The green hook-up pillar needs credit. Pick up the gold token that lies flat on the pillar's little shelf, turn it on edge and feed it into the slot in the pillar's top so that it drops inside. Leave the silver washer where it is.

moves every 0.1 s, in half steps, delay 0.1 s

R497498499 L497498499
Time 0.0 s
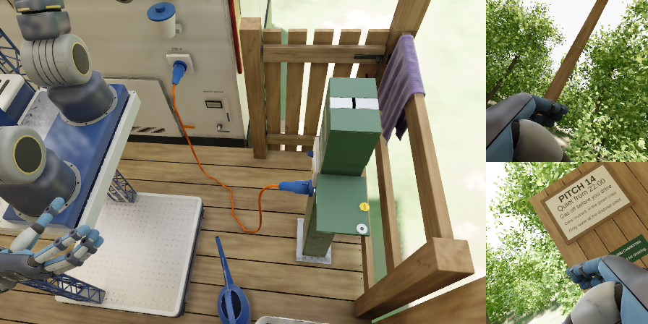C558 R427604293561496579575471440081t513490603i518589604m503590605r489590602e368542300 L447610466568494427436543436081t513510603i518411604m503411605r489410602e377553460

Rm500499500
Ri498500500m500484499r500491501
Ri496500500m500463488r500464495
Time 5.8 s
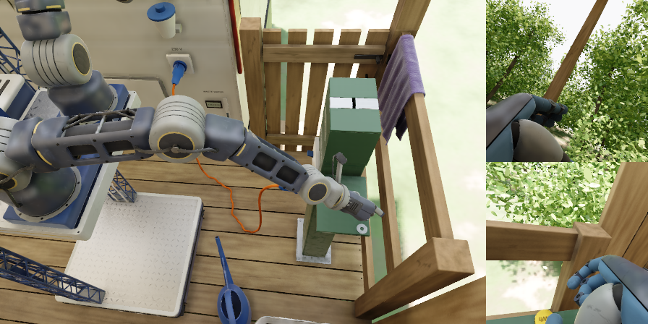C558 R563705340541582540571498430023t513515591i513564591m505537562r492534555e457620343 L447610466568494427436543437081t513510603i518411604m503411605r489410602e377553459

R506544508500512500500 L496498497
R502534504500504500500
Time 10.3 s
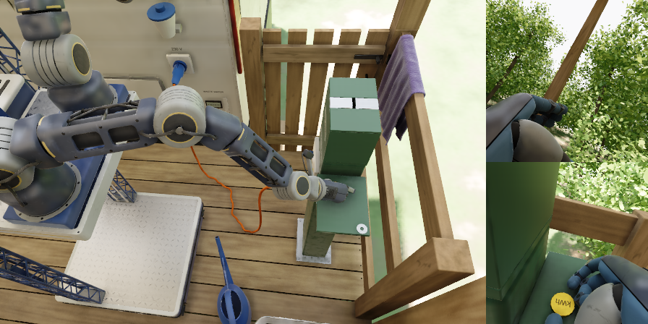C558 R547717359521582554593501462023t514515591i514563591m505537562r492534555e456623354 L447610466568494427436543436081t513510603i518411604m503411605r489410602e377553459

Ri500496501
R496504500t500503500i500495501
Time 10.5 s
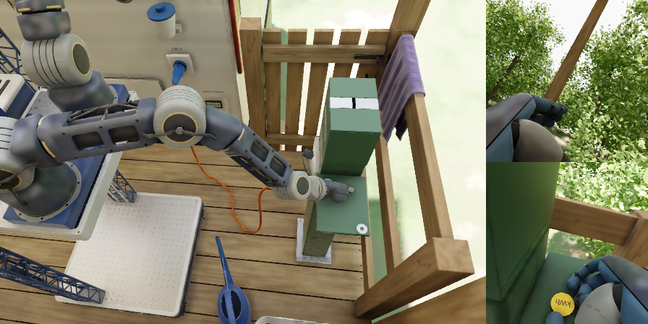C558 R547717359521582554593501462019t514518591i514561591m505537562r492534555e456623354 L447610466568494427436543436081t513510603i518411604m503411605r489410602e377553459

Ri500495500
Rt500502500i500495500
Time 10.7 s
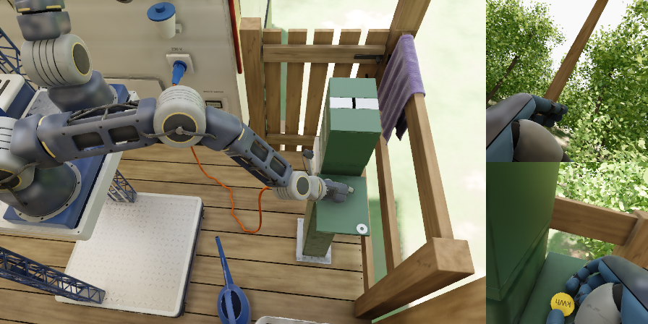C558 R547717359521582554593501462016t514519591i514559591m505537562r492534555e456623354 L447610466568494427436543436081t513510603i518411604m503411605r489410602e377553459

Rt500503500i500495500
Rt500503500i500497500
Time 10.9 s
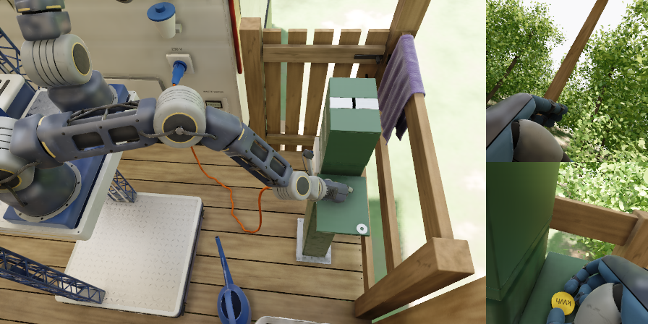C558 R547717359521582554593501462013t514520591i514555591m505537562r491534555e456623354 L447610466568494427436543436081t513510603i518411604m503411605r489410602e377553459

Rt500501499i500498499
Rt500504498i501495498m500500498r500500498
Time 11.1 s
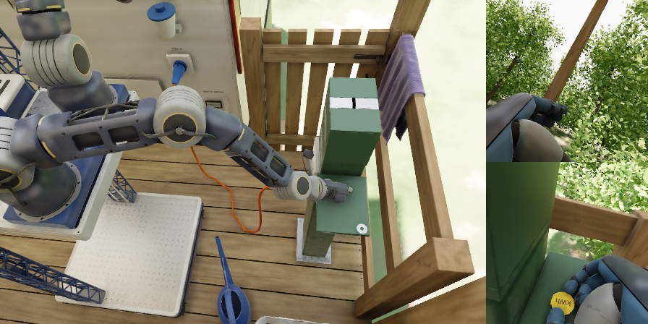C558 R547717359521582554593501462013t514521591i514555592m505537562r491534555e456623354 L447610466568494427436543436081t513510603i518411604m503411605r489410602e377553459

R496502500t500507497i501493497m500500497
R496496500r500500497
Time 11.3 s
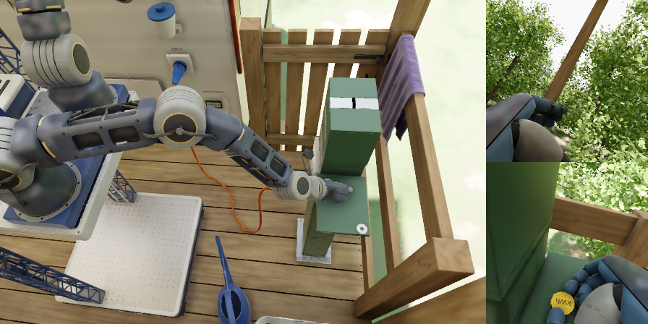C558 R547717359521582554593501462013t515521591i515555591m505537561r491534555e456623354 L447610466568494427436543436081t513510603i518411604m503411605r489410602e377553459

R496488500t500506497m500500497
R498480501t500505497i501494497m500500497r500500498
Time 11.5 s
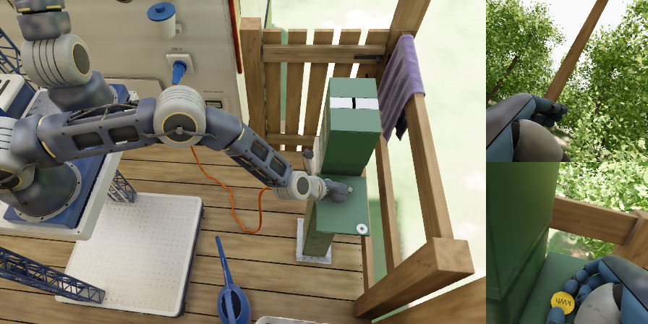C558 R547717359520582554593502462012t515521591i514555592m505537560r491534553e456623354 L447610466568494427436543436081t513510603i518411604m503411605r489410602e377553459

R498478501t500502498i501496498r500500498 L497498499
R497480499m500500497r500500498
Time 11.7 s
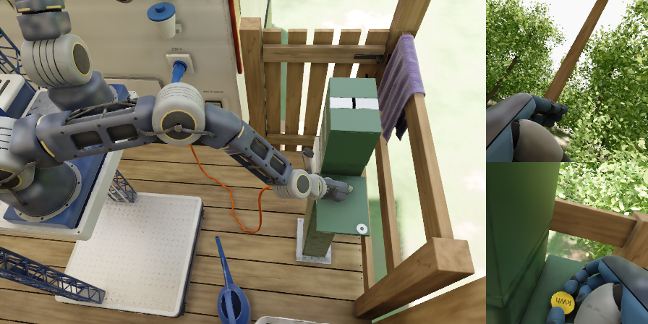C558 R547714359520582554593502462012t515521591i514556592m505537558r491534552e456621354 L447610466568494427436543436081t513510603i518411604m503411605r489410602e377553459

R497480499t499501499r500501498
hold
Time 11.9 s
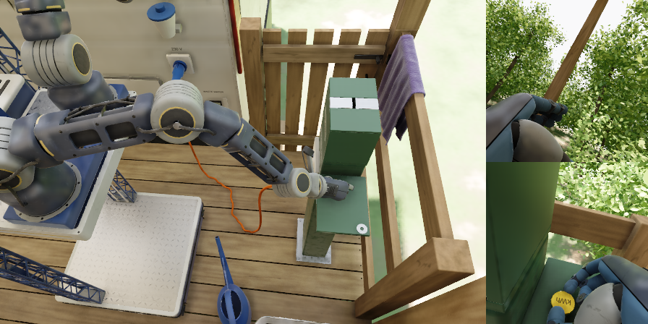C558 R547713359520582554593502462012t515521590i515556592m505537556r491534551e455620354 L447610466568494427436543436081t513510603i518411604m503411605r489410602e377553459

hold
R497498499
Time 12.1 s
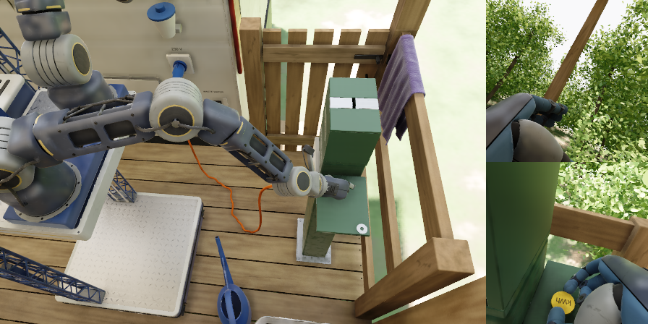C558 R547712359520582554593502462012t514521591i515555591m505537555r491535550e455618354 L447610466568494427436543436081t513510603i518411604m503411605r489410602e377553459

hold
R499494498
R500478496498494492500t500502499r500501499
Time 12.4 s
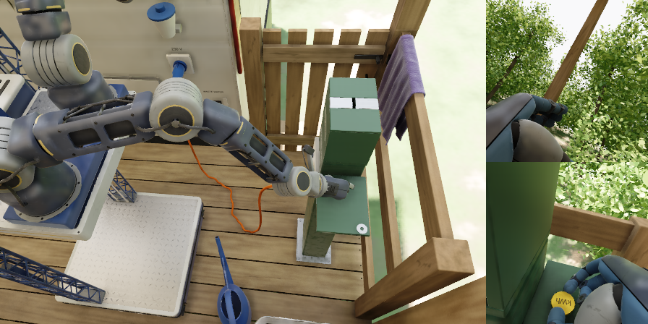C558 R547712359520582554593502462012t514521591i515555591m505537555r491535550e455618354 L447610466568494427436543436081t513510603i518411604m503411605r489410602e377553459

R503458492497488486500
R503440492495482478500m500501499
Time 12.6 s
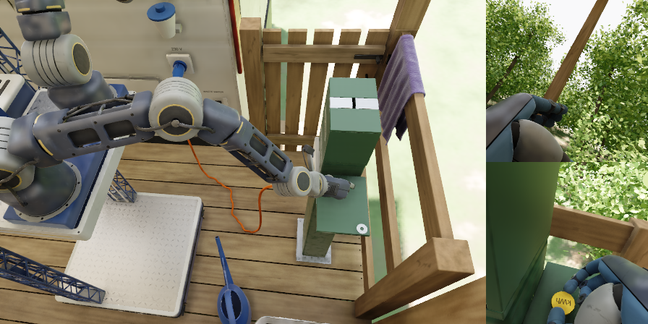C558 R547710359521582554593500464012t514521591i515555591m505537555r491535549e455617355 L447610466568494427436543436081t513510603i518411604m503411605r489410602e377553459

R504430494494480471500
R502426495491480469500
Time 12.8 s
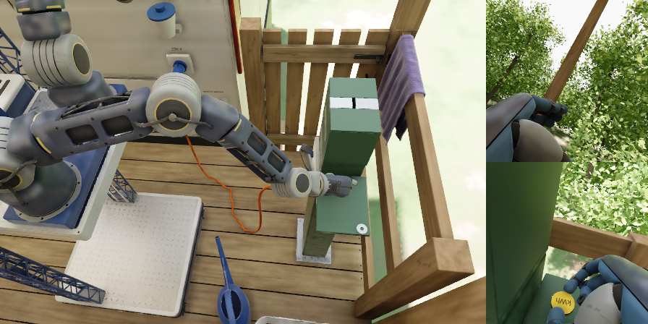C558 R548704358524581554595492470012t514521591i515555591m505537555r491536549e455614355 L447610466568494427436543436081t513510603i518411604m503411605r489410602e377553459

R502426495490482467500
R501428497488484468500
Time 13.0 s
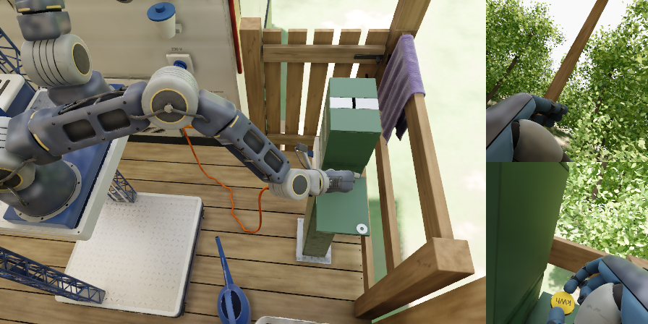C558 R549696358529579553595480478013t514521591i515555591m505538554r491536549e454611357 L447610466568494427436543436081t513510603i518411604m503411605r489410602e377553459

R501430502484486468500
R500432504482488469500
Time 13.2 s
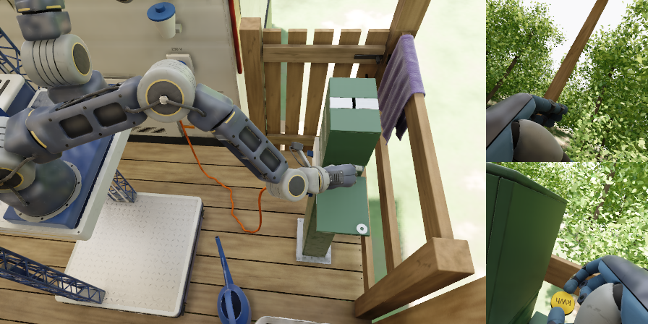C558 R549688357535578552593468485013t514521591i515555591m505538554r491536549e453608358 L447610466568494427436543436081t513510603i518411604m503411605r489410602e377553459

R498434505480490470500
R498436505476492472500
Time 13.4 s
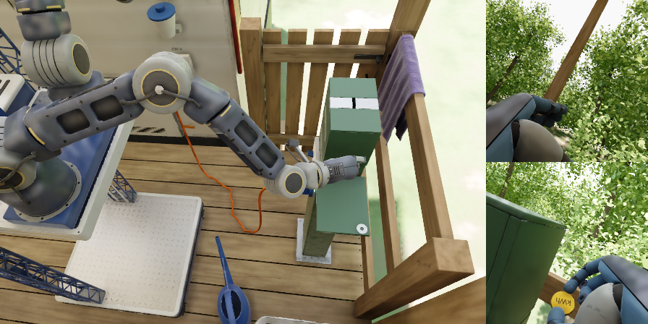C558 R550681357542577548589456492013t514521591i515555591m505538554r491536549e452605361 L447610466568494427436543436081t513510603i518411604m503411605r489410602e377553459

R499440507475494473500
R499442512473494473500
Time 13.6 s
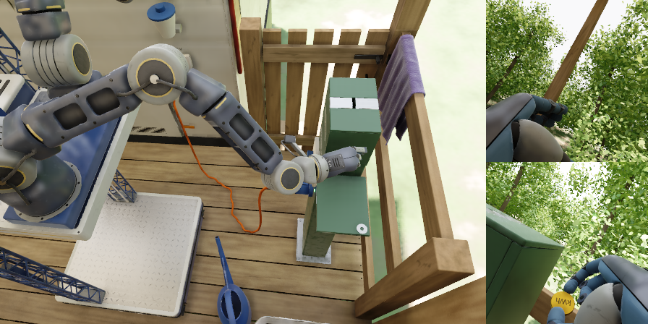C558 R550674358549576543584446499013t514521591i515555591m505538554r491536549e450602364 L447610466568494427436543436081t513510603i518411604m503411605r489410602e377553459

R498442514472494476500
R499446516469494480500
